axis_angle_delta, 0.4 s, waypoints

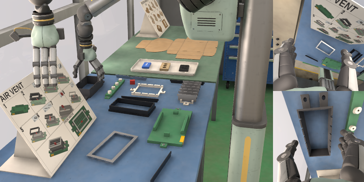R 642 -238 74, 0 1 -100, -100 0 0, 119, tips 0 -69 145, 23 67 147, 0 67 147, -23 67 147. L 479 391 325, -1 1 -100, 34 -94 -1, 126, tips 0 76 145, 23 -74 147, 0 -74 147, -23 -74 147. Base. Camera -52 1291 679, 26 -89 -38, -96 -27 -2

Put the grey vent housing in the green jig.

right position: 0.0 0.4 -3.3; rotation: -0.43 0.62 0.66 0.1; thumb: 0.0 0.0 0.0; index: 0.0 0.0 0.0; middle: 0.0 0.0 0.0; ring: 0.0 0.0 0.0
left position: 0.0 0.0 0.0
base: 0.0 0.0 0.0
